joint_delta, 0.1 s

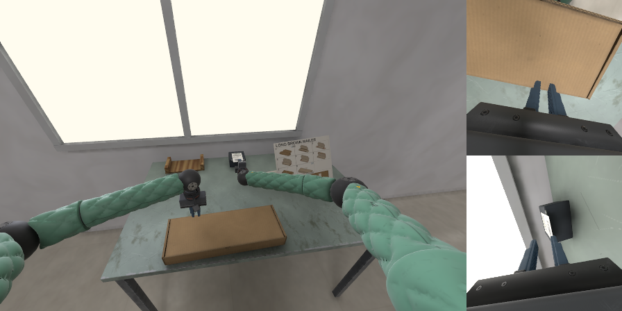R joints 65 30 -92 71 -22 -46 19, 1076 -187 967, 98 -3 -20, -20 1 -98, 26. L joints 61 38 -79 110 66 -91 71, 683 89 985, 0 0 -100, -3 100 0, 16. Torso joints 870. Base. Camera 154 -13 1649, 83 -12 -55, -14 -99 0

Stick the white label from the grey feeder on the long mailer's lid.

R491467508428478537520500 L500500500501499500500497 B500500500
